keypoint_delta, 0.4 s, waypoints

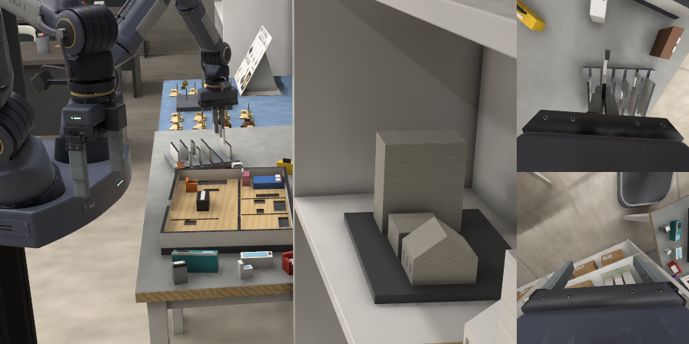R -250 371 1056, 0 100 0, 25 0 97, 110. L -128 588 2080, 0 100 1, -97 0 -26, 5. Base. Camera 709, -1 33 94, 100 2 0

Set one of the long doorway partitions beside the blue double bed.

R500500500499500499499500499 L539496346503500503495500495 B500500500
